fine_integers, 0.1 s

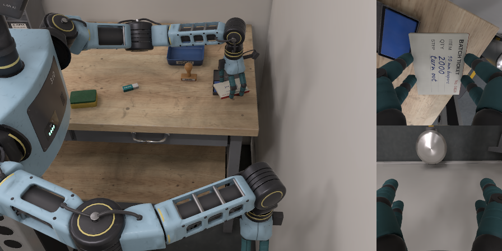R 608 -236 1002, 0 0 -100, 0 100 0, 112, tips 19 -66 131, 19 66 131, -19 66 131, -19 -66 131. L 571 396 920, 1 0 -100, 38 -92 0, 69, tips 19 42 131, 19 -44 131, -19 -43 131, -19 42 131. Camera 514 -694 1858, -6 69 -72, 100 7 -2
60766,-23597,100168,0,-31389,7,11170,1857,-6583,13116,1857,6568,13122,-1857,6568,13122,-1857,-6567,13122,57065,39574,92038,-30789,-6103,-144,6941,1854,4195,13086,1857,-4365,13085,-1857,-4346,13058,-1857,4211,13073

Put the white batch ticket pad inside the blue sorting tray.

60774,-23569,100166,5,-31403,17,11170,1857,-6583,13116,1857,6567,13123,-1857,6567,13123,-1857,-6567,13123,53715,45192,93235,-29894,-9552,-61,5469,1854,3486,13080,1857,-3259,13074,-1857,-3182,13044,-1857,3108,13048
